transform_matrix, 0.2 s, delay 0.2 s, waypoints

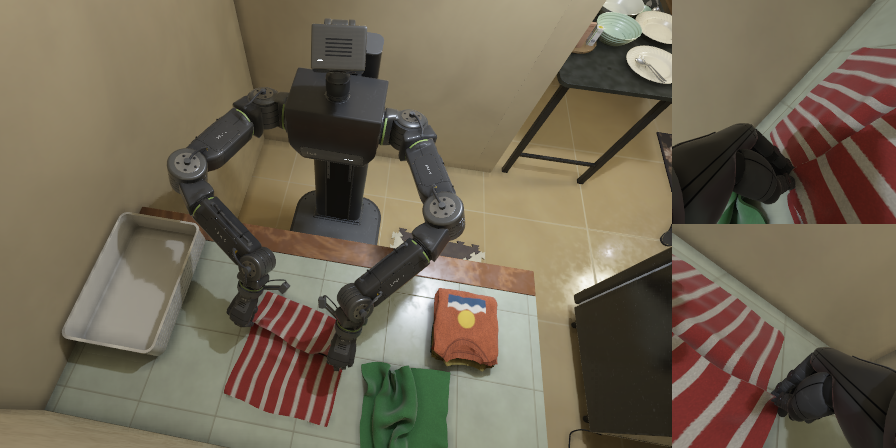R 642 -121 906, 4 -1 -100, 95 -31 4, 0, tips 12 42 102, 19 42 106, 4 34 103, -10 38 102, -23 40 91. L 691 119 905, 6 -1 -100, -99 11 -6, 0, tips 11 -35 103, 18 -43 106, 2 -43 107, -11 -38 102, -23 -40 92. Base. Camera 826 125 1909, -46 -7 -89, -19 98 2
right matrix: 0.306 0.951 0.041 0.642 0.952 -0.306 -0.009 -0.121 0.004 0.042 -0.999 0.906; gripper: 0.000; thumb: 0.012 0.042 0.102; index: 0.019 0.042 0.106; middle: 0.004 0.034 0.103; ring: -0.010 0.038 0.102; little: -0.023 0.040 0.091
left matrix: -0.106 -0.993 0.057 0.691 -0.994 0.106 -0.006 0.119 0.000 -0.057 -0.998 0.905; gripper: 0.000; thumb: 0.011 -0.035 0.103; index: 0.018 -0.043 0.106; middle: 0.002 -0.043 0.107; ring: -0.011 -0.038 0.102; little: -0.023 -0.040 0.092
base: 0.000 0.000 0.000

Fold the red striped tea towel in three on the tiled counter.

right matrix: 0.292 0.956 0.034 0.642 0.957 -0.291 -0.010 -0.121 0.001 0.036 -0.999 0.908; thumb: 0.018 0.069 0.084; index: 0.015 0.021 0.094; middle: 0.005 0.029 0.100; ring: -0.010 0.039 0.102; little: -0.023 0.041 0.092
left matrix: -0.101 -0.993 0.062 0.690 -0.995 0.100 -0.009 0.119 0.003 -0.062 -0.998 0.909; thumb: 0.018 -0.067 0.083; index: 0.016 -0.021 0.094; middle: 0.004 -0.030 0.099
base: 0.001 0.000 0.000
